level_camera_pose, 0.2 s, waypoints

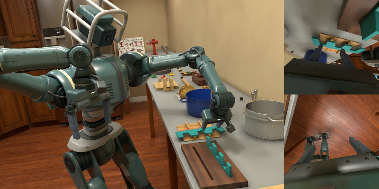R -171 285 654, -1 100 -1, -62 -1 -78, 110. L 256 476 979, -7 78 62, -99 0 -12, 57. Base. Camera 543, -3 29 96, 100 10 0
R457571414499600499438499422110 L564619495493578562401500488057 B500500500

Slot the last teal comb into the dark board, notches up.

R457571414500600500438500422110 L564628501493579562401500488057
